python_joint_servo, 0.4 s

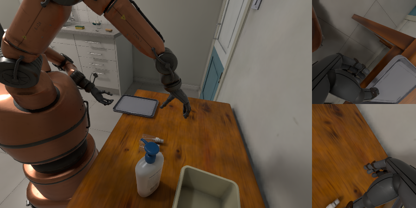R joints 15 29 -21 96 -11 23 10, 471 -451 166, -18 18 -97, 80 -55 -25, 81, tips 13 -10 103, 18 89 104, 4 89 106, -11 90 102. L joints 66 107 41 141 0 -60 52, 345 -42 25, 70 -71 0, 0 0 100, 30, tips 13 -19 105, 18 -61 105, 3 -61 105, -10 -61 102. Torso joints 118. Camera 130 -797 537, 48 65 -59, 83 -55 6
right.servo_j([0.270, 0.502, -0.368, 1.679, -0.199, 0.405, 0.179])
right.gripper.move(0.081)
right.move_thumb(0.013, -0.010, 0.103)
right.move_index(0.018, 0.089, 0.104)
right.move_middle(0.004, 0.089, 0.106)
right.move_ring(-0.011, 0.090, 0.102)
left.servo_j([1.149, 1.868, 0.720, 2.453, 0.007, -1.039, 0.905])
left.gripper.move(0.030)
left.move_thumb(0.013, -0.019, 0.105)
left.move_index(0.018, -0.061, 0.105)
left.move_middle(0.003, -0.061, 0.105)
left.move_ring(-0.010, -0.061, 0.102)
torso.move(0.118)

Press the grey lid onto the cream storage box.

right.servo_j([0.508, 0.542, -0.306, 1.478, -0.098, 0.573, 0.046])
right.move_thumb(0.014, -0.010, 0.104)
left.servo_j([1.089, 1.875, 0.717, 2.408, -0.008, -1.036, 0.953])
left.move_thumb(0.013, -0.018, 0.105)
left.move_index(0.018, -0.060, 0.105)
left.move_middle(0.004, -0.061, 0.105)
torso.move(0.119)
